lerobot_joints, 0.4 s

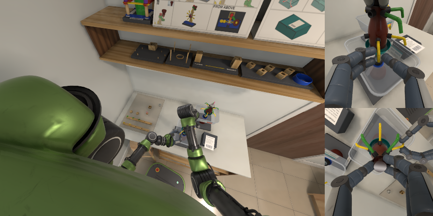R joints -40 13 101 -40 -100 -116, 482 26 294, 0 -1 -100, -80 60 0, 15, tips 0 -16 144, 12 16 146, -12 16 146. L joints -3 -28 104 76 -63 3, 414 57 215, 84 -41 -35, -47 -88 -8, 10, tips 0 14 145, 12 -13 145, -12 -13 146. Torso joints 786. Base. Camera 94 35 1020, 48 26 -83, 48 -88 0
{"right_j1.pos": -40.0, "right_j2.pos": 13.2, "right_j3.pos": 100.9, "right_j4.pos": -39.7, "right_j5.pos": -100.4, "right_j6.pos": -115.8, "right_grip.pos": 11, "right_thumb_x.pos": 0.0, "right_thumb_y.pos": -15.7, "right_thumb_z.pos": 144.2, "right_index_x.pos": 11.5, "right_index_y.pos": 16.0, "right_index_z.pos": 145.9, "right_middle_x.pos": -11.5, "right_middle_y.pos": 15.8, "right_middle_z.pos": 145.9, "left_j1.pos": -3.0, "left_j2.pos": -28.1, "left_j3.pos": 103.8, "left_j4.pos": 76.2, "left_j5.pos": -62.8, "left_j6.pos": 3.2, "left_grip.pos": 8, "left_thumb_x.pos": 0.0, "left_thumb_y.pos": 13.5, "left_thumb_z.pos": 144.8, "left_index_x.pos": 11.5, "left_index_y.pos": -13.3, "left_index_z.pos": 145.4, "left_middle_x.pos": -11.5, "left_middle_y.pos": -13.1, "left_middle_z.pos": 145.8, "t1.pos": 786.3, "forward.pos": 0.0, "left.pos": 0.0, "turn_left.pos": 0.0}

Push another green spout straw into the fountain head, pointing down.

{"right_j1.pos": -40.0, "right_j2.pos": 13.2, "right_j3.pos": 100.8, "right_j4.pos": -39.8, "right_j5.pos": -100.3, "right_j6.pos": -115.7, "right_grip.pos": 0, "right_thumb_x.pos": 0.0, "right_thumb_y.pos": 4.6, "right_thumb_z.pos": 134.9, "right_index_x.pos": 11.5, "right_index_y.pos": -2.0, "right_index_z.pos": 138.0, "right_middle_x.pos": -11.5, "right_middle_y.pos": -0.9, "right_middle_z.pos": 138.8, "left_j1.pos": -2.1, "left_j2.pos": -29.3, "left_j3.pos": 105.1, "left_j4.pos": 75.9, "left_j5.pos": -63.7, "left_j6.pos": 3.7, "left_grip.pos": 12, "left_thumb_x.pos": 0.0, "left_thumb_y.pos": 17.0, "left_thumb_z.pos": 145.7, "left_index_x.pos": 11.5, "left_index_y.pos": -14.8, "left_index_z.pos": 146.1, "left_middle_x.pos": -11.5, "left_middle_y.pos": -15.7, "left_middle_z.pos": 146.9, "t1.pos": 786.2, "forward.pos": 0.0, "left.pos": 0.1, "turn_left.pos": 0.0}
